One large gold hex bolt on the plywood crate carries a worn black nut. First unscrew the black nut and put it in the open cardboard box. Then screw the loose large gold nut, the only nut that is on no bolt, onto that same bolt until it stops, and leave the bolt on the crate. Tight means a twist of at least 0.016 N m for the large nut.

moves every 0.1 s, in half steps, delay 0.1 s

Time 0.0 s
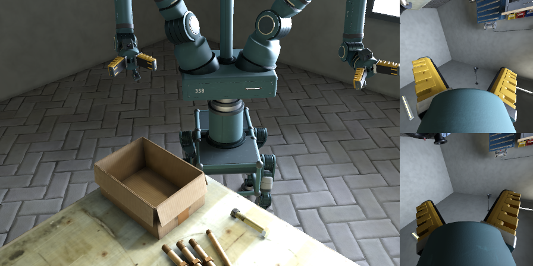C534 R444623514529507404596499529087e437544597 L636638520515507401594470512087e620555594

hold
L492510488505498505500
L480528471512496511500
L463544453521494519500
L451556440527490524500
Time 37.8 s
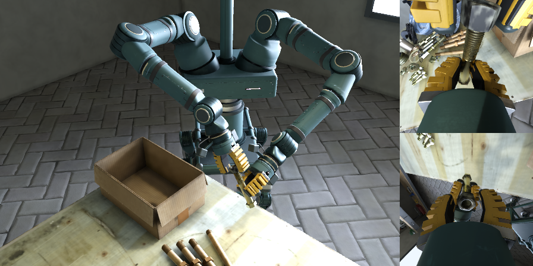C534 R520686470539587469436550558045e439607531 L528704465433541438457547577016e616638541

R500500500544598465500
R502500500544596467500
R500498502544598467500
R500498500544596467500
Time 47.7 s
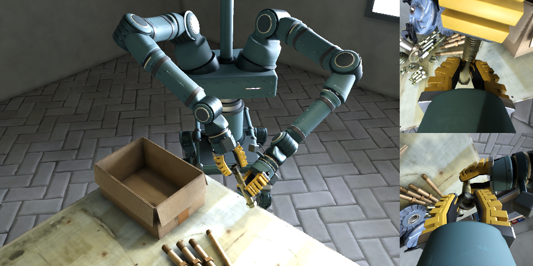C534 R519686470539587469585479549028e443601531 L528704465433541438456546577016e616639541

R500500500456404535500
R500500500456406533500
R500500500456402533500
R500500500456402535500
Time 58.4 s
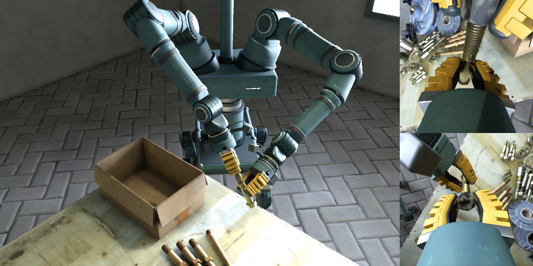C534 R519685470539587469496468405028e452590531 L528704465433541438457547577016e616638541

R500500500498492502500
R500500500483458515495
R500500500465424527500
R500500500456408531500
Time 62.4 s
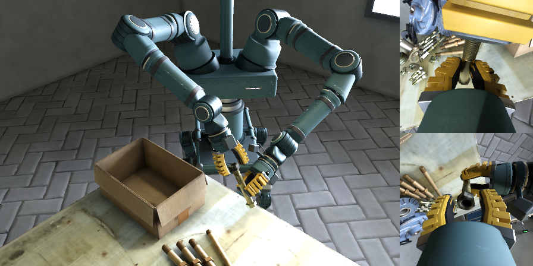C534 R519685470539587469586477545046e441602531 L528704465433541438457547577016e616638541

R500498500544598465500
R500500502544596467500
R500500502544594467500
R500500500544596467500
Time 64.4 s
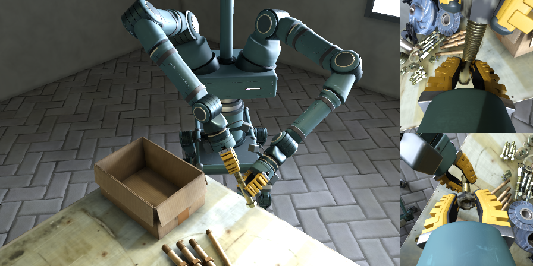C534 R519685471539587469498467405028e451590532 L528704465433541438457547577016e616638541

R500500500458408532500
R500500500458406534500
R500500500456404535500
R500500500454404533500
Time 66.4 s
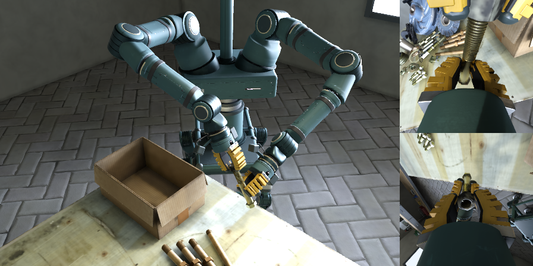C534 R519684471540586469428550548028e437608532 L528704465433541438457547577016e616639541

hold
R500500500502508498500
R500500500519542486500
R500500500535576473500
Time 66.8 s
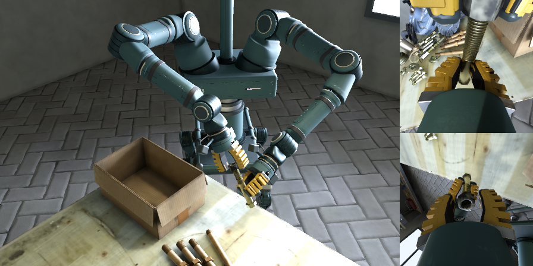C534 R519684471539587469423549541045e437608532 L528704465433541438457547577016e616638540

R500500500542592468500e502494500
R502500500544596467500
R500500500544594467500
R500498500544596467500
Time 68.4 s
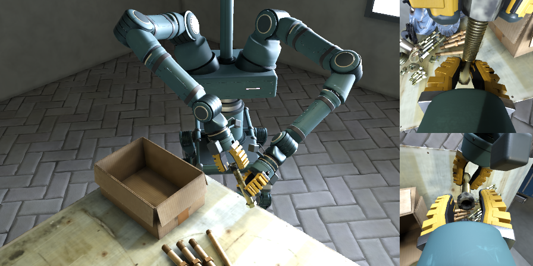C534 R519684471539587469571450450045e444597531 L528704465433541438457547577016e616638541

R500500500544596467500
R500498500542590468500
R500498500525556481500
R500500502508518493500
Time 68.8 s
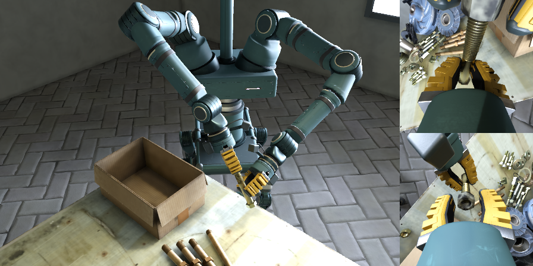C534 R519684471540587469505465407045e449592532 L528704465433541438457547577016e616638541

hold
hold
R500500500500500500477
hold
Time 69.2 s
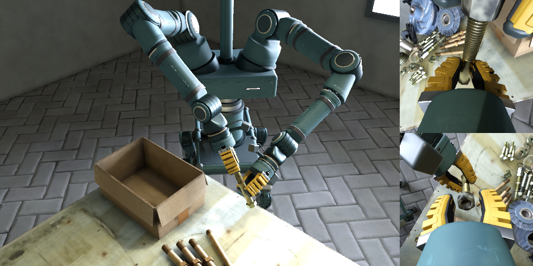C534 R519684471540586469496468405045e450591532 L528704465433541438457547577016e616638541

hold
hold
hold
hold
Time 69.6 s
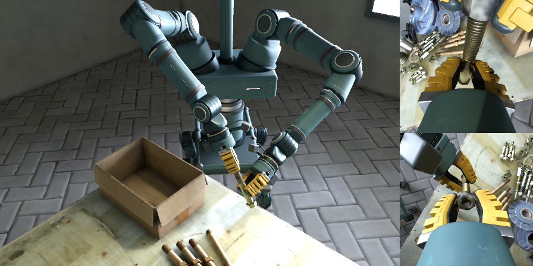C534 R519684471540586469496468405028e450591532 L528704465433541438457547577016e616638541

R500500500497494503495
R500500500483460515500
R500500500465424527500
R500500500456406533500
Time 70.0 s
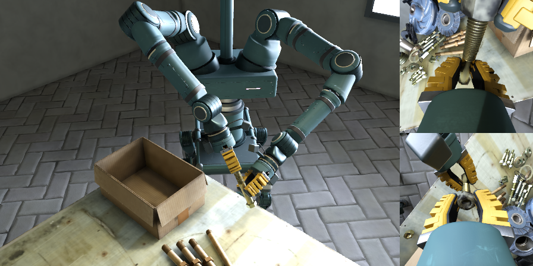C534 R519684471540587470518460410028e449592532 L528704465433541438457547577016e616639541

R500500500456404533500
R502500500456404533500
R500500500456404533500
R500500500456406533500
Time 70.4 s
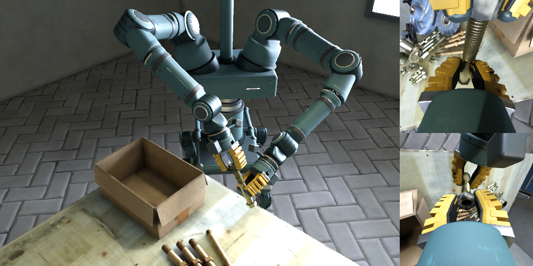C534 R519684471540587469579451464028e444598531 L528704465433541438457547577016e616639541

R500500500456406533500
R500500500456404533500
R500500500456404533500
R500500500456406533500
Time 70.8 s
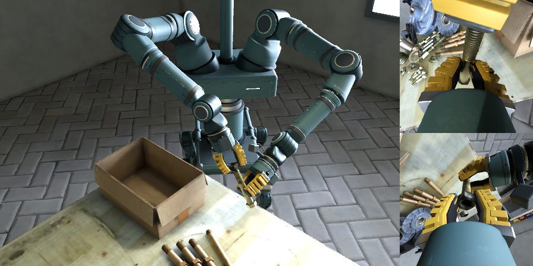C534 R519684471540587469588474541028e441602531 L528704465433541438457547577016e616639541

R500500500456404533500
R500500500456404533500
R500500500456406533500
R500500500456404535500
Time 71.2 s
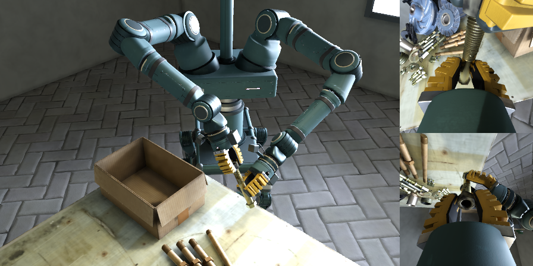C534 R519684471540586469538515591028e439604532 L528704465433541438457547577016e616638540

R500500500456404535500
R500500500456404533500e492514500
R500500500456402533500
R500500500456404533500
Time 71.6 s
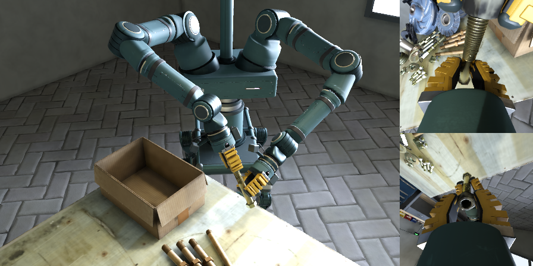C534 R519684471539587469464545582028e437607532 L528704465433541438457547577016e616638541

R500500500458410532518
R500500500473442521500
hold
hold
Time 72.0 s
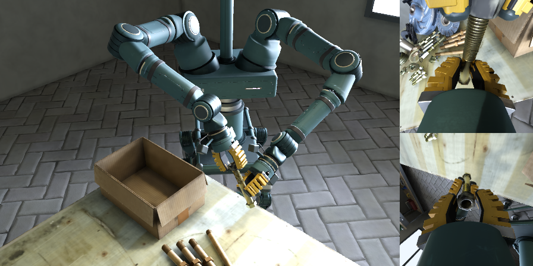C534 R519684471539587469422549539044e437608532 L528704465433541438457547577016e616638541

R500500500503506497500
R500498500517540485500
R500498500535576473500e500500500
R502500500542592468500
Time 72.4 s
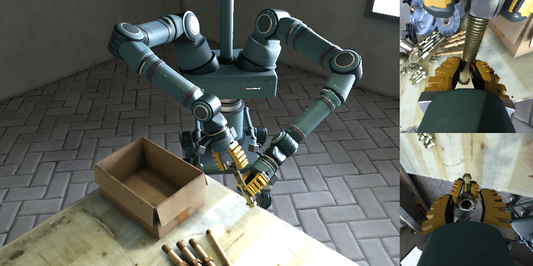C534 R518684471540586469436550558046e437608532 L528704465433541438457547577016e616638541

R500502500546598467500
R500498500544596467500
R500498502544596465500
R500500502544596467500
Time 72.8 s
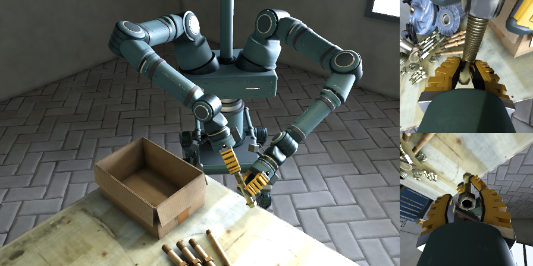C534 R519684471539587469505531595046e438606532 L528704465433541438457547577016e616638541

R500500500544598467500
R500500500544598467500e506492499
R500500500544596467500
R500500500544594467500
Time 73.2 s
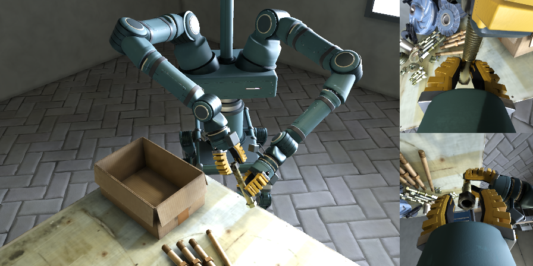C534 R519684471539587469572492569046e439604532 L528704465433541438457547577016e616638541

R502498500544596467500
R500498500542596466500
R500500500544598467500
R500500502544598465500
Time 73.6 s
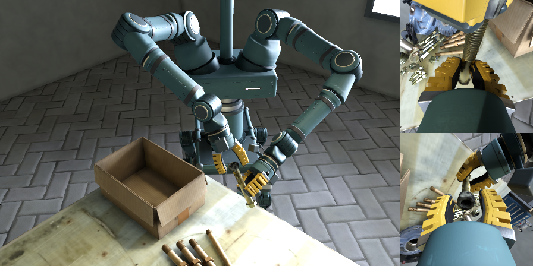C534 R519684471539587469591458497046e442600531 L528704465433541438457547577016e616638541

R500500500544596467500
R500500500544596467500e514482501
R500500500544596467500
R500498502544596467500
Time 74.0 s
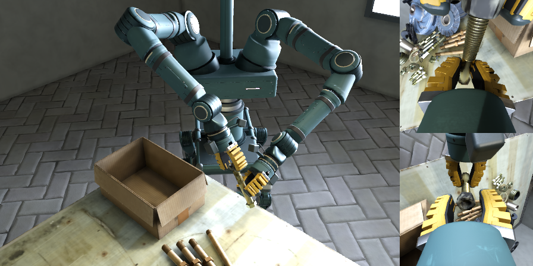C534 R519684471539587469549452427046e445596532 L528704465433541438457547577016e616638541

R500498500539588470500
R500500500527558479500
hold
hold
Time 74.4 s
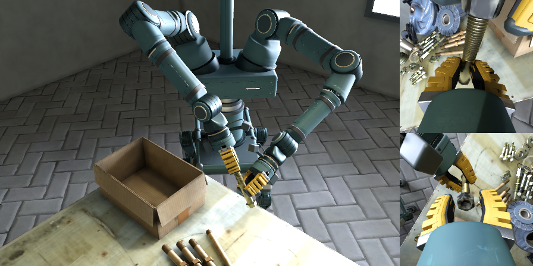C534 R519684471540587469496468405046e449592532 L528704465433541438457547577016e616638541

hold
R500500502500500500476
hold
R500500500
hold
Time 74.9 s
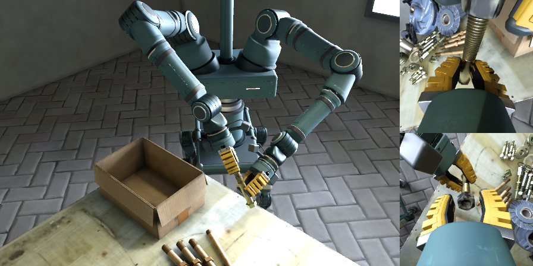C534 R518684471540587469496468405046e449592532 L528704465433541438457547577016e616638541

hold
hold
R500498500495492503500
R500500500481460514500
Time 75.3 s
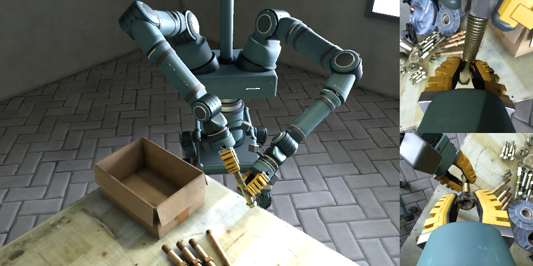C534 R519684471540587469496468405028e449592532 L528704465433541438457547577016e616638541

R500500500465424527495
R500500500458406534500
R500498500456404533500
R500498500456404533500
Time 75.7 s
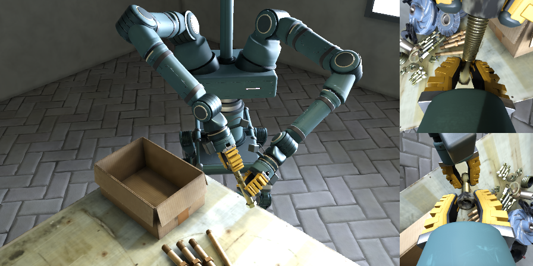C534 R518684471539587469545453424028e445595532 L528704465433541438457546577016e616638541

R500500500456404533500
R500500500456402533500
R500498502456404533500
R500498502456406533500
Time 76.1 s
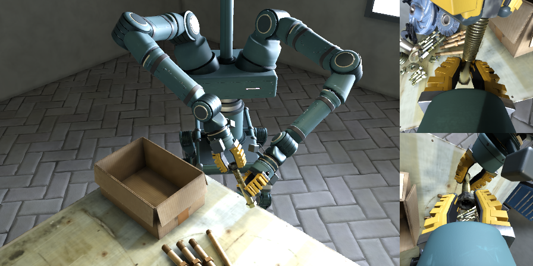C534 R519684471539587470590457493028e441600532 L528704465433541438457546577016e616638541

R500500500456404533500
R500500500456402535500
R500498500456404533500
R500498502456404533500
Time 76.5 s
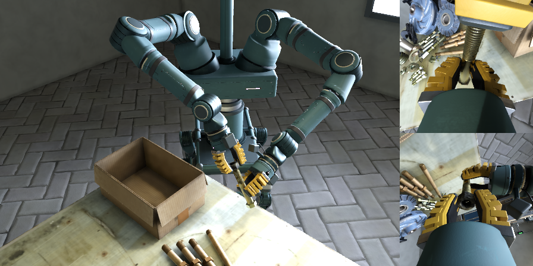C534 R518684471539587469575489565028e439603532 L528704465433541438457546577016e616638541

R500498500456406533500
R500498500456404533500
R500498500456404533500
R500498500456404533500e489514502
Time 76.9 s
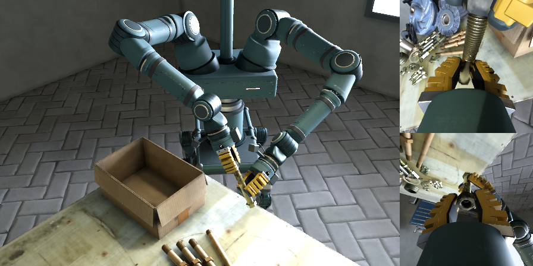C534 R518684471539587469511529595028e438605532 L528704465433541438457547577016e616639541

R500500500456404533500
R500500500456404533500
R500498502456404533500
R500498502456406533500
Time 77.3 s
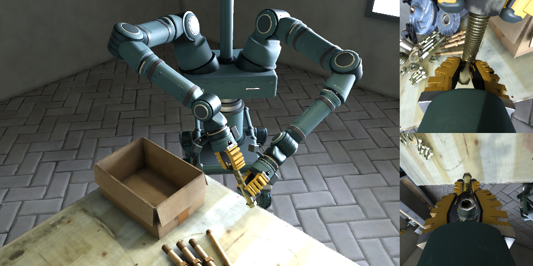C534 R518684471539587469439550562028e437608532 L528704465433541438457546577016e616638541

R498498502458408532500
R498496502475444521500
R498492502490480508500
R498492502
